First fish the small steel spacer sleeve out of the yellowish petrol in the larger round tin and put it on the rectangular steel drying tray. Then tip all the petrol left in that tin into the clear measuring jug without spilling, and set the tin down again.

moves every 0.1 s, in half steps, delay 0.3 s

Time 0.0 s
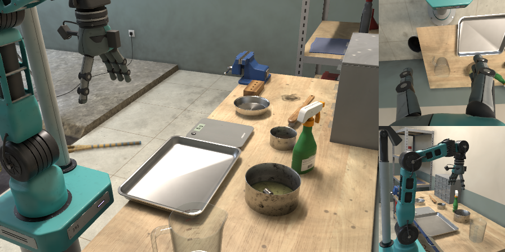C528 R452570430501600500544500590106t500436622i519562623m500562623r481562623

hold
R515504496499508498500t500503500i500496500m500496500r500496500
R541510490497520497500t500507500i500493500m500493500r500493500
R565518485499532496500t500510500i500490500m500490500r500490500
R581522482499542493500t500511499i500490499m500490499r500490499
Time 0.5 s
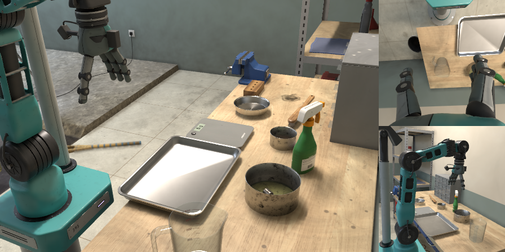C528 R452570429501600500544500590106t500436622i519562623m500562623r481562623

R594528482498548491500t500509499i500490499m500490499r500490499
R599532486498550491500t500508500i500490500m500490500r500490500
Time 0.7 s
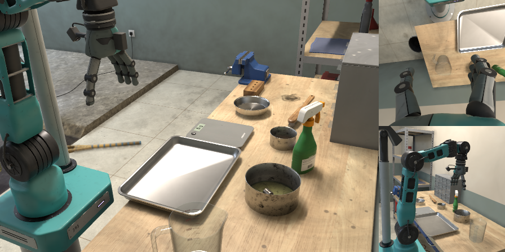C528 R456571429502600499550500587104t500439622i519558624m500558624r481558624

R602536492500550490500t500506500i500489500m500489500r500489500
R600538496500552490500t500506500i500489500m500489500r500489500
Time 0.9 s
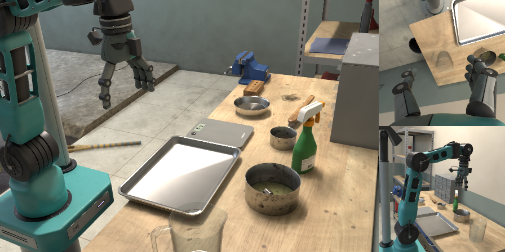C528 R467574426504600498565499576088t500447622i519550623m500550623r481550623

R597540501502550490500t500507500i500488500m500488500r500488500
R598544505504548492500t500508499i500488500m500488500r500488500
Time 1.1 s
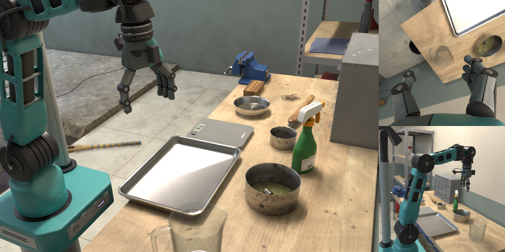C528 R478577425507600497578497562078t500451622i519544623m500544623r481544623

R596546509505548491500t500509499i500489500m500489500r500489500
R594550514507548489500t500510500i500495500m500495500r500495500
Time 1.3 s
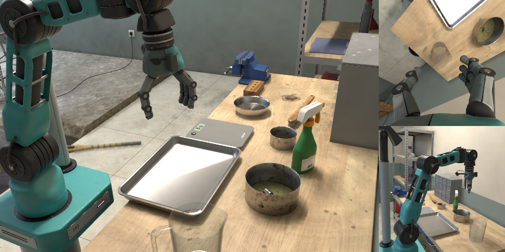C528 R486580425509599496586494550071t500453622i519539623m500539623r481539623

R591552519508546491500t500510500i500496500m500496500r500496500
R589556523506546492500t500510500
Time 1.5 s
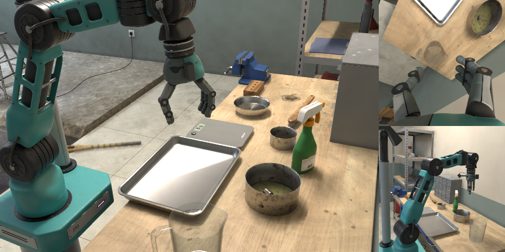C528 R499586425512599495595490530058t500458622i519531623m500531623r481531623

R584558527509546492500t500501500i500499500m500499500r500499500
R581558532509544492500t500507499i500494499m500494499r500494499
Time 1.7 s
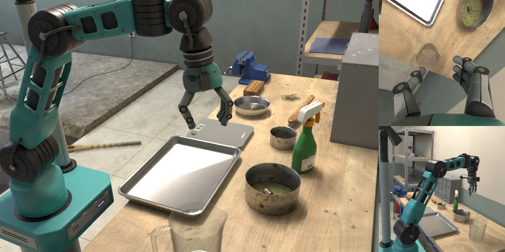C528 R509592427514599496598486513049t500463622i519527623m500527623r481527623

R579562533511544494500t500502500i500499500m500499500r500499500
R577564540511544494500t500505500
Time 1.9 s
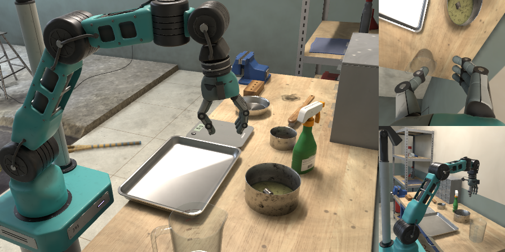C528 R518598430516599496599484496043t500468622i519526623m500526623r481526623

R571566543512544495500t500507499i500498500m500498500r500498500
R566568546512542495500t500515496i500493498m500493498r500493498
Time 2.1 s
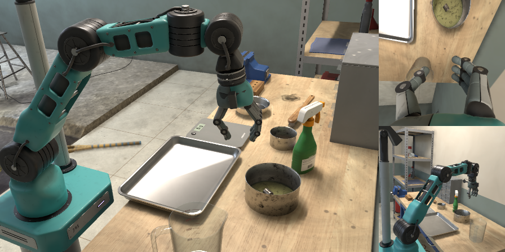C528 R527604434518598497596482479039t500470622i519524623m500524623r481524623

R563572549513542497500t500501500i500501500m500501500r500501500
R559572553514542499500
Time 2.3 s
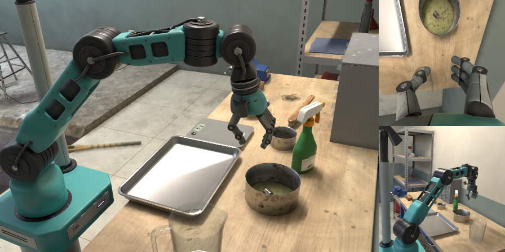C528 R535611438519598498591482463037t500472622i519524623m500524623r481524623

R551572556514540499500
R547574557514540501500
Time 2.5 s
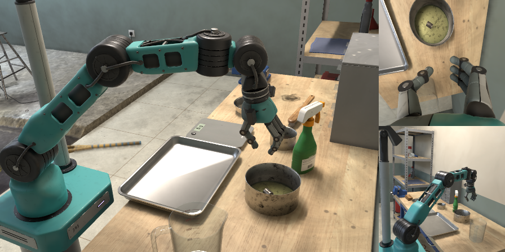C528 R541618443520598499584483449027t500479620i519520622m500520622r481520622

R541574559513538503500
R536574556513536503500
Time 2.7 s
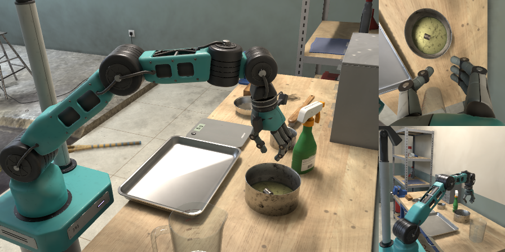C528 R546624447520598501578485439031t500477621i519522623m500522623r481522623

R526562551511532504500
R517552540509526505500
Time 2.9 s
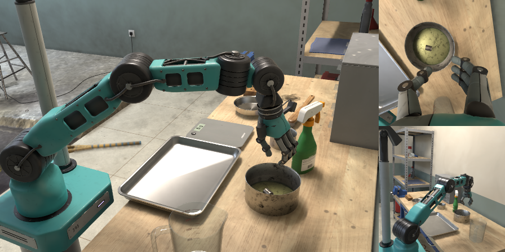C528 R551632454520598503568489427035t500475621i519524623m500524623r481524623

R510532528505516503500
R503514510
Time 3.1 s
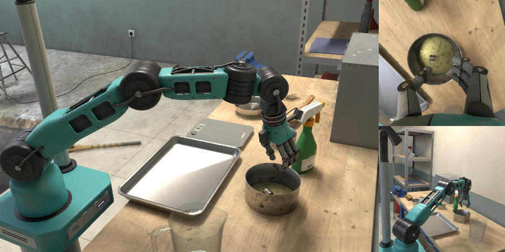C528 R556642461519598506555494417035t500474621i519524623m500524623r481524623

hold
hold
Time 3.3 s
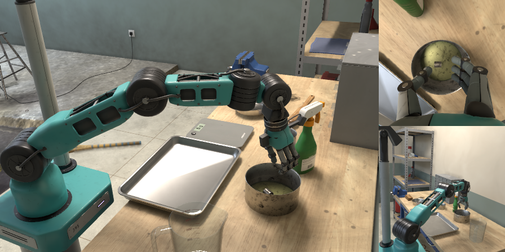C528 R557647465517598507548498412035t500474621i519524623m500524623r481524623

R497500500
R482500497495502507500
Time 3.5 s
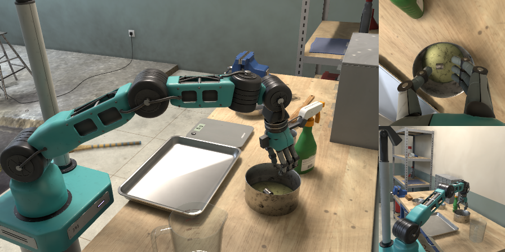C528 R557648466517598507547498412035t500474621i519524623m500524623r481524623

R467506494491504515500
R465528495491506518500
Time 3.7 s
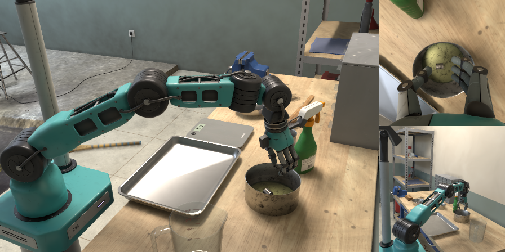C528 R557648466517598507547498412035t500474621i519524623m500524623r481524623

R473554496491504518500
R486570499496502514500
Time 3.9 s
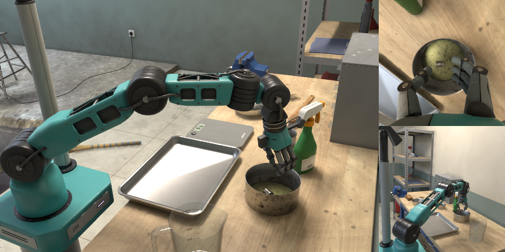C528 R556648465516599506546498411035t500474621i519524623m500524623r481524623

R498574501498502510500
R503562500499500506500
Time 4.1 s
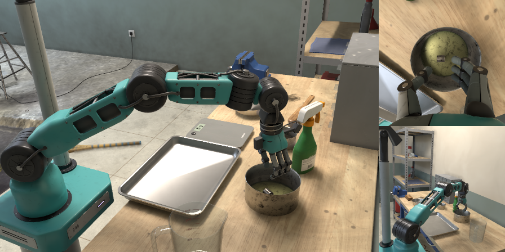C528 R551652465508600502544498410035t500474621i519524623m500524623r481524623

R501550502501500504500
R500536497500500503500
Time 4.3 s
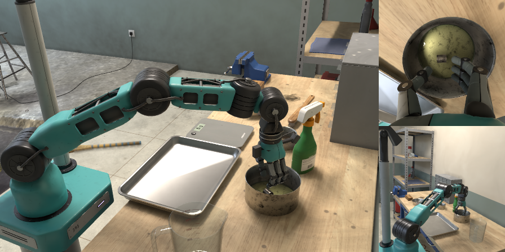C528 R550659464503600500544499410035t500474621i519524623m500524623r481524623

R500526500500500503500t500501500i500499500m500499500r500499500
R501516502t500505500i500495500m500495500r500495500
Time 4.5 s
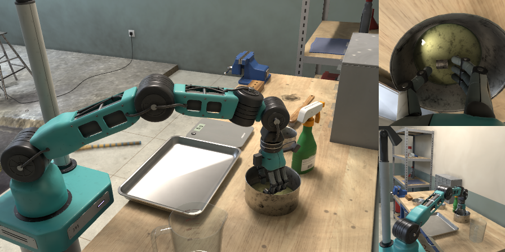C528 R550666465501600500544499410035t500474621i519524623m500524623r481524623

Rt500508500
Rt500504500i500495500m500495500r500495500
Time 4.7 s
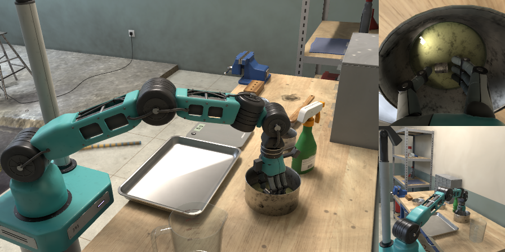C528 R550669465500600500544500410035t500474621i519524623m500524623r481524623

Rt500504500i500495500m500495500r500495500
Rt500504500i500495500m500495500r500495500
